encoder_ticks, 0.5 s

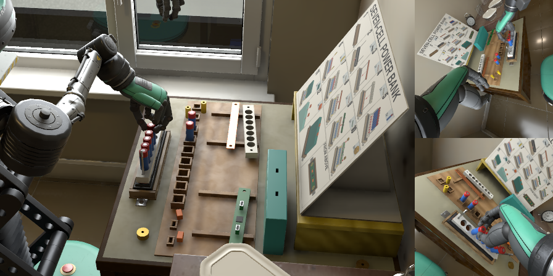R joints 68 23 -94 114 28 -83 84, 387 50 900, -2 -3 -100, 98 20 -2, 10, tips 15 32 124, 24 57 125, 6 58 125, -10 42 56, -22 42 51. L joints -19 63 32 117 94 -78 -39, 373 361 1023, 0 0 -100, -62 78 0, 13, tips 15 -33 124, 24 -61 126, 6 -61 125, -10 -41 66, -22 -39 59. Torso joints 326. Base. Camera 626 -1024 1714, -8 79 -61, 99 11 0
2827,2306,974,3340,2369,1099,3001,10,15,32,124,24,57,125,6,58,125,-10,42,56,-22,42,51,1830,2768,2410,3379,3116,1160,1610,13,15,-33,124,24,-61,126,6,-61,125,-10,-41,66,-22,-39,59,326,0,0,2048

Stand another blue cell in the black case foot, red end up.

2822,2306,970,3338,2362,1102,3003,0,16,38,122,23,53,124,6,54,123,-10,43,56,-22,42,51,1830,2768,2410,3379,3116,1160,1610,13,15,-33,124,24,-61,126,6,-61,125,-10,-41,66,-21,-39,59,326,0,0,2048
